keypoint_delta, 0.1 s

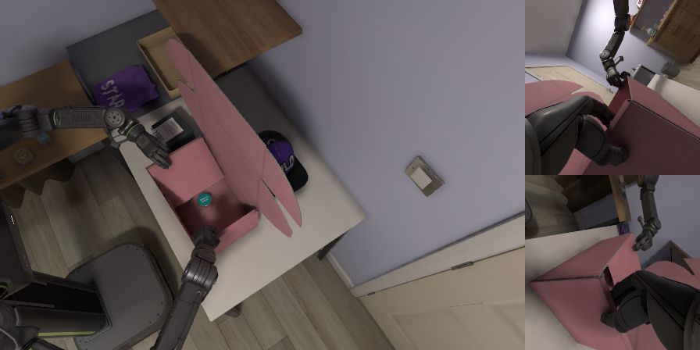R -142 1011 245, 43 85 31, -58 0 81, 9, tips 13 27 104, 20 48 106, 5 48 106, -9 36 47, -18 35 43. L -322 1014 500, 56 80 -20, -49 52 70, 34, tips 13 -12 104, 20 -59 105, 6 -58 105, -8 -34 55, -18 -33 50. Base. Camera 1169, 0 91 41, 100 0 0

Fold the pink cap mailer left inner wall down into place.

R500499500495501507504501493t501514495i499495498m500492496r500500500l501499501 L514494505470511494467524499t500498500i500505500m500505500r500500500l500500499 B500500500
